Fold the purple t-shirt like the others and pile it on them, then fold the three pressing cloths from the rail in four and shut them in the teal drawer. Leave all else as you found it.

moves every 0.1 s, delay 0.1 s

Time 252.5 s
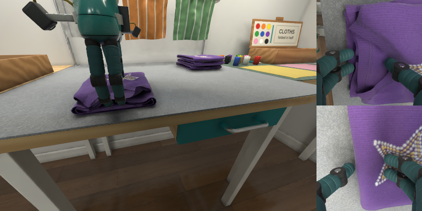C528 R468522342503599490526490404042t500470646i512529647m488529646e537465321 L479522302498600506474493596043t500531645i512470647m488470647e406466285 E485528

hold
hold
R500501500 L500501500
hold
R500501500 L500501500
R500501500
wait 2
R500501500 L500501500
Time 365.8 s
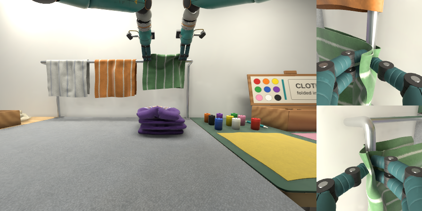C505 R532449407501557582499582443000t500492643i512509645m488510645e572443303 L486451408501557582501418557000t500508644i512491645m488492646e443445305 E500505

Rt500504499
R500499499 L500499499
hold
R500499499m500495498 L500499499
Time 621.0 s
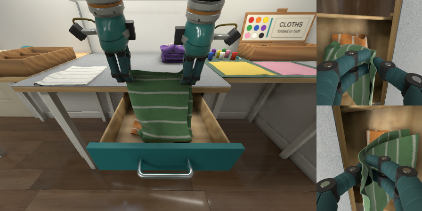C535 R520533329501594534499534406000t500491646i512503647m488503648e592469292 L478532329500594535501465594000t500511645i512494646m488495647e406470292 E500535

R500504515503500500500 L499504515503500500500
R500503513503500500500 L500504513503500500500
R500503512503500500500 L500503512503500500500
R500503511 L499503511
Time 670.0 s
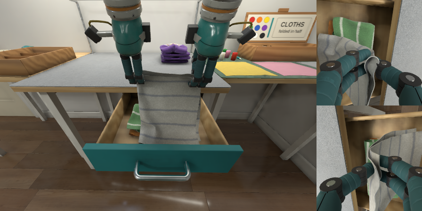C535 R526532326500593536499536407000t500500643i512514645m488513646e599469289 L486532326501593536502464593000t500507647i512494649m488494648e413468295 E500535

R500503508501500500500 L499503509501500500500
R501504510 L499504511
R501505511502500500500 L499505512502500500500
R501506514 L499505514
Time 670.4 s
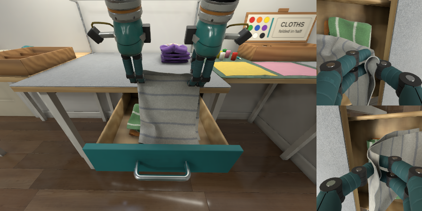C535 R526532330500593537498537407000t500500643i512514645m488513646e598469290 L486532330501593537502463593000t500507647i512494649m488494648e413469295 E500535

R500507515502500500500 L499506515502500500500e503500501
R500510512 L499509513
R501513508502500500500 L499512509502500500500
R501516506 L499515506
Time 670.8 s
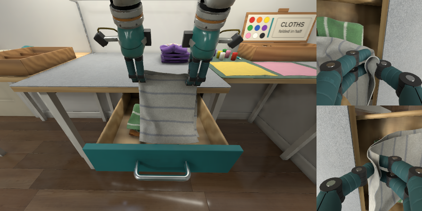C535 R526535335500592539498539408000t500500643i512514645m488513646e597471290 L486535335501592539502461592000t500507647i512494649m488494648e414470295 E500535

R501516505502500499500 L499516505502499500500
R501515501 L499515501
R501514496501500500500 L499514497502500500500
R501513494501500500500 L499512495
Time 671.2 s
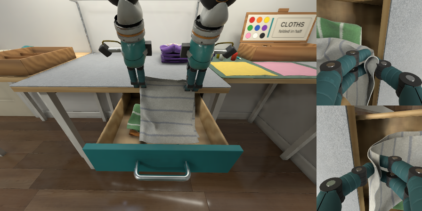C535 R526541337501591541499541409000t500500643i512514645m488513646e596475290 L486541337501591541501459591000t500507647i512494649m488494648e415473295 E500535

R501511495502500500500 L499510495
R501507497 L499507497501500500500
hold
hold
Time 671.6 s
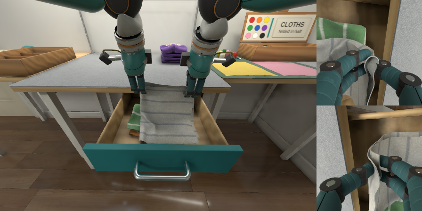C535 R526544335500591542499542409000t500500643i512514645m488513646e596476289 L486544335501591542502458591000t500507647i512494649m488494648e414475295 E500535

hold
R501505497 L499504498
R501508494 L500507495
R501509493499500500500 L500509493
R501509493 L499509492
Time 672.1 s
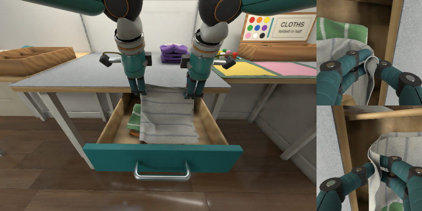C535 R526546334500591542499542409000t500500643i512514645m488513646e597478289 L486546334501591542502458591000t500507647i512494649m488494648e414476295 E500535

R501510492 L500510491499500500500
R501511491 L500511491
R502512490 L500512490
R501513489499500500500 L500512489
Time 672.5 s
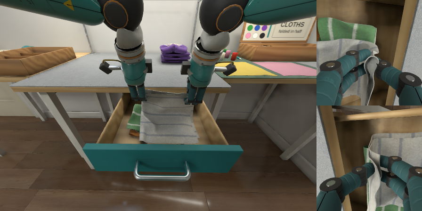C535 R527550331500591542499542409000t500500643i512514645m488513646e597480288 L487550330501591541502459591000t500507647i512494649m488494648e414479294 E500535

R501514489 L500513488499500501500
R501514489499500500500 L500514488
R501515489499500500500 L500514488499499500500e501506498
R501515488498500500500 L499514488499499500500
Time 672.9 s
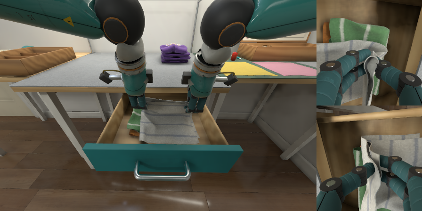C535 R527555326500592540499540408000t500500643i512514645m488513646e598483287 L487555325501592540502460592000t500507647i512494649m488494648e415482293 E500535

R501515488 L499514488498500500500
R501515489498500500500 L500515488
R501514490 L500514489499500500500
R501514490 L500513490499500500500
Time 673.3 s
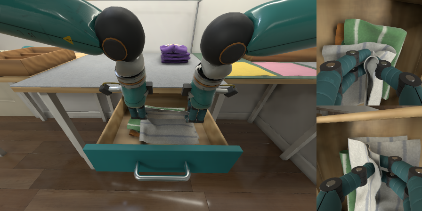C535 R527561322500593538499538407000t500500643i512514645m488513646e598487286 L487561320501593538502462592000t500507647i512494649m488494648e415486292 E500535

R501513491499500500500 L500513491
R501512492 L500512492499500500500
R501512493 L500511493
R501511493499500500500 L500511493
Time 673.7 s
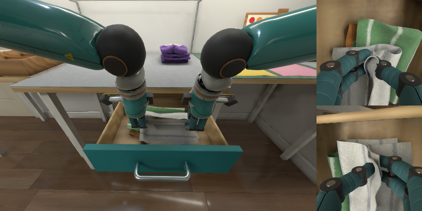C535 R527566319500593537499537407000t500500643i512514645m488513646e598489285 L487565317501593537502463593000t500507647i512494649m488494648e415488292 E500535

R501510494 L500511493
R501510494 L499509494499500500500
L499506496
hold
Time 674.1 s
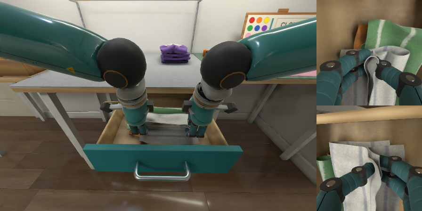C535 R527570316500593536499536407000t500500643i512514645m488513646e597492284 L487569315501593536502464593000t500507647i512494649m488494648e416491291 E500535

hold
L500501500
Ri500491497 Lt500480489i500518491
R501501499t500502497i500496498m500494497 Lt500489493i500508494m500506495
Rt500484501i500506500m500506500 L500500499t500507498i500491498m500490499
R501500498t500476502i500513501m500514501 L500500498t500520499i500479498m500480499
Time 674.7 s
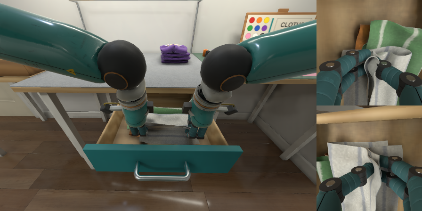C535 R527570316500593536498536407000t500497643i512515645m488513645e598492284 L487569314501593536502464593000t500508646i512493647m488492647e416491291 E500535

Rt500472502i500515501m500516501 L500499498t500523500i500478499m500478500
R499499498499500500500t500481501i500510501 L500499498m500484500
R499499498t500491500m500505500 L500499499t500507500i500492500m500493500
R499498499 L501499499499500500500
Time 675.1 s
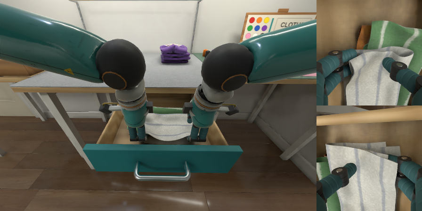C535 R527569315500594535498535406040t500471645i512528646m488528646e598491284 L487569314501593536502464593040t500530646i512472646m488472647e415491291 E500535

L501498498
R500498499 L500498498
R500498498
R500498498499500500500 L500499499
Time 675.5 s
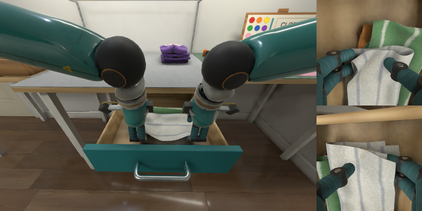C535 R527569315500594535498535406040t500471645i512528646m488528646e598491284 L487568313501594535502465594040t500529646i512472646m488472647e415491291 E500535

L500498499
R500499499
L500499499499500500500
hold
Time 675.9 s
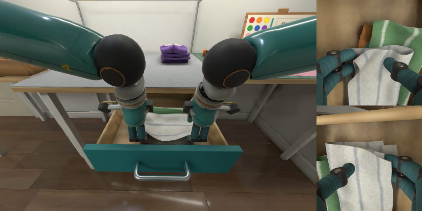C535 R527568314500594534498534406040t500471645i512528646m488528646e598491284 L487567313501594534502466594040t500529646i512472646m488472647e415491291 E500535

L500500500
hold
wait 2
R500493496497500500500 L500493496498500500500e500493503
R500486493495500500500 L500486493495500500500
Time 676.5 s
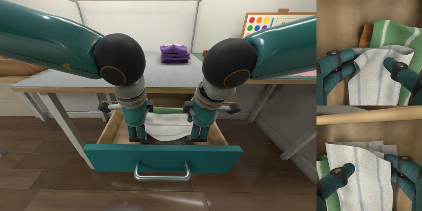C535 R527567314500594533498533406040t500471645i512528646m488528646e598490284 L487566312501594533502467594040t500529646i512472646m488472647e415489291 E500535

R500480493496500500500 L500480493496500500500
R500478495497500500500 L500478494497500500500
R500475496 L500475496
R500472496 L500473496
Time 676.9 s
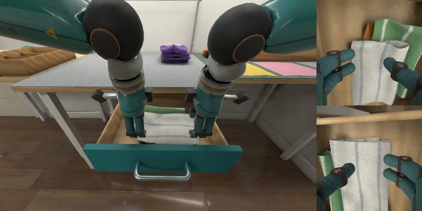C535 R527558311500596529498529404040t500471645i512528646m488528646e600484285 L487557309501596529502471596040t500529646i512472646m488472647e414484293 E500535

R500470495501500500500 L500471496501499500500
R500469494503500499500 L500472496503500500500e499483504
R500470495504500499500 L500472497504500500500e500482504
R500471495504500500500 L500474498504500500500
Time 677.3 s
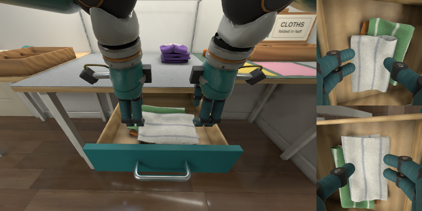C535 R527544309501595532499532405040t500471645i512528646m488528646e601477287 L487544308501595532502468595040t500529646i512472646m488472647e413477294 E500535

R500474496503500500500 L500476498503500500500
R500477496503500500500 L500479498503500500500
R500479497502500500500 L500481498
R500483497502500500500 L500484498502500501500
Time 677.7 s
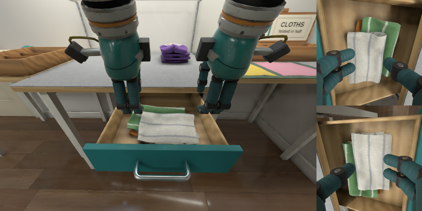C535 R527533307500593536499536407040t500471645i512528646m488528646e602472287 L487535307501593536502464593040t500529646i512472646m488472647e413472295 E500535

R500490498 L500490499
hold
hold
hold
B496500500
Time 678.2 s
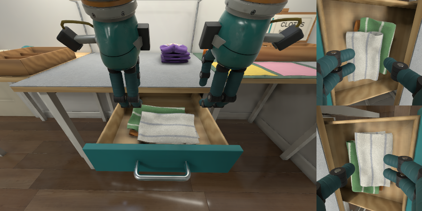C535 R527531307500593537499537407040t500471645i512528646m488528646e602471287 L487532307500593537502463593040t500529646i512472646m488472647e413470295 E500535

B483500500
B467500500
B456500500
B454500501
